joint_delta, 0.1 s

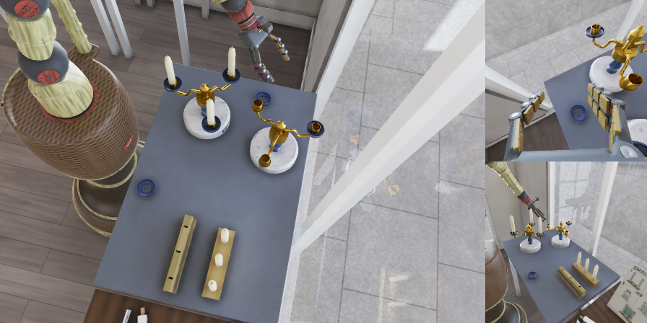R joints -47 12 48 77 114 -36 116, 605 399 193, 65 -9 -75, -24 -97 -9, 96. Torso joints 248. Camera 762 -411 1247, -11 38 -92, 92 39 5

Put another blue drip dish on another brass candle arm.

R493578475469589482488500
